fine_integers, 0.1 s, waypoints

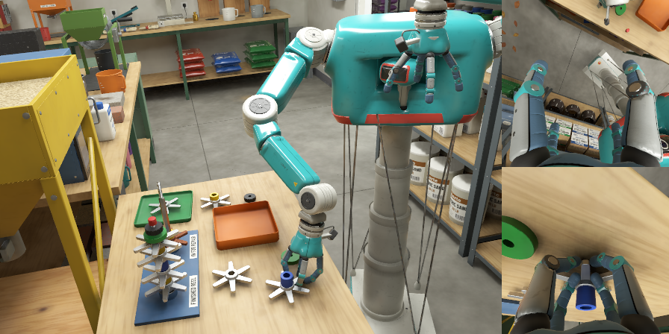R 553 -285 867, 21 -21 -96, 98 5 20, 25, tips 0 -18 122, 18 0 122, 0 20 122, -20 0 122. L 419 -18 1305, 0 0 -100, 0 -100 0, 126, tips 0 73 123, 73 0 123, 0 -73 123, -73 0 123. Base. Camera 1358 -209 1597, -87 -19 -46, -17 98 -8
55303,-28534,86650,19828,20377,-24,2527,0,-1820,12208,1790,0,12216,0,2047,12208,-1955,0,12188,41868,-1799,130492,31413,-5,-36,12610,0,7271,12312,7279,0,12309,0,-7278,12309,-7280,0,12308,0,0,0

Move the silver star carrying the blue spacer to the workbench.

54145,-27722,88650,19826,20376,-16,3359,0,-2307,12320,2229,0,12267,0,2465,12350,-2316,0,12294,41896,-1758,130495,31413,-5,-21,12610,0,7273,12311,7279,0,12309,0,-7278,12309,-7280,0,12308,63,6,-7
